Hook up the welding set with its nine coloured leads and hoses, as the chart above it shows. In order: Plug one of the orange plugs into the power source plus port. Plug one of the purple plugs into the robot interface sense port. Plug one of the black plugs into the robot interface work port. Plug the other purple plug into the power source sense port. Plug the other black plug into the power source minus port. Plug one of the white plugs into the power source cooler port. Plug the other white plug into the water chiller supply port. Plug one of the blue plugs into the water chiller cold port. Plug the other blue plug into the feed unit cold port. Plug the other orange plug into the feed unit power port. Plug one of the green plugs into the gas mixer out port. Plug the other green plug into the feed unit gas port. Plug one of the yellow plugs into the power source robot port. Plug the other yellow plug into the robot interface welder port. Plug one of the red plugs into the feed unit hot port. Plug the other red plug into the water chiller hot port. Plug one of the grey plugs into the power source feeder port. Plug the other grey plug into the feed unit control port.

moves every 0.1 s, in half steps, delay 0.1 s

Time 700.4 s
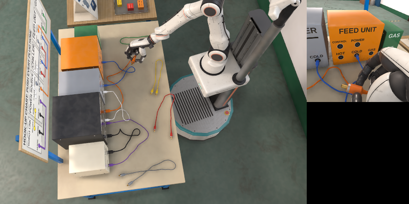C568 R477888487478587456411500545004t524548654i527583656m509565589r485561579l469560572e580751486

R474496509504528501500
R478498508504524501500
R480500508502522500500
R480500508502522500500
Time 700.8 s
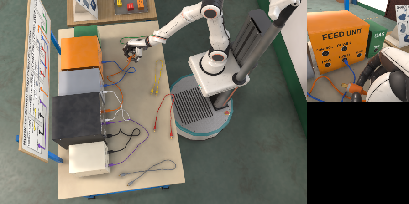C568 R471887490469587462423500563005t525548654i525583657m509565589r485561579l469560572e579751483

R480500508502520500500
R480500508502520498500
R480502508502522498500
R478502508502522500500
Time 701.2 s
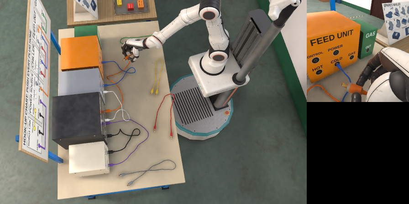C568 R466887492464588467434501575005t526548654i525583657m509565589r485561579l469560572e577752481

R476504507502524500500
R474504509502526498500
R472506509502528498500
R463508511502534500500
